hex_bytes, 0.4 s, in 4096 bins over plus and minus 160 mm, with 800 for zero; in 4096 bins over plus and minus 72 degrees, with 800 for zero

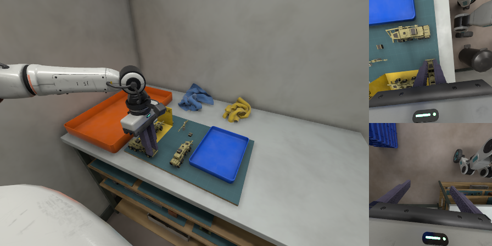R 560 224 -330, 0 100 0, -84 0 55, 128. L -117 423 380, 7 100 -3, -46 1 -89, 18. Base. Head 33 39. Camera 467, 0 62 78, 100 0 0

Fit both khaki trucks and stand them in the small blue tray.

800800800800800800000816806750800800800FFB800800800800800
